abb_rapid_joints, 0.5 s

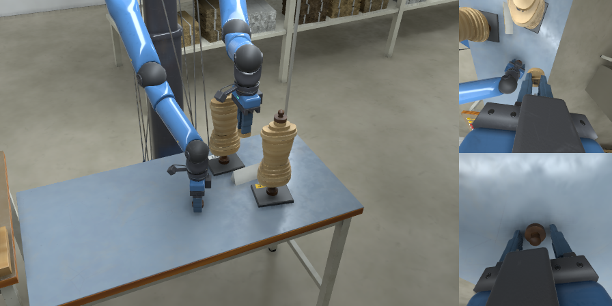R joints -11 36 35 0 -72 -56, 605 -114 16, 0 0 -100, 92 -39 0, 58. L joints -19 64 45 0 -109 108, 699 1 366, 0 0 -100, 100 -2 0, 17. Torso joints 720. Base. Camera 1725 -528 1166, -71 34 -62, 41 91 3
T_ROB_R: MoveAbsJ [-10.8,36.4,35.3,0.2,-71.8,-56.4], vmax, fine, tool0;
T_ROB_R: g_MoveTo 57.8;
T_ROB_L: MoveAbsJ [-19.2,64.2,45.2,0.0,-109.2,108.2], vmax, fine, tool0;
T_ROB_L: g_MoveTo 16.8;
Set_torso [720.4];
Set_base [0.0,0.0,0.0];

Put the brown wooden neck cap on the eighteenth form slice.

T_ROB_R: MoveAbsJ [-10.9,35.9,36.1,0.0,-71.6,-56.3], vmax, fine, tool0;
T_ROB_R: g_MoveTo 31.5;
T_ROB_L: MoveAbsJ [-19.2,64.3,45.0,0.0,-109.2,108.2], vmax, fine, tool0;
T_ROB_L: g_MoveTo 0.2;
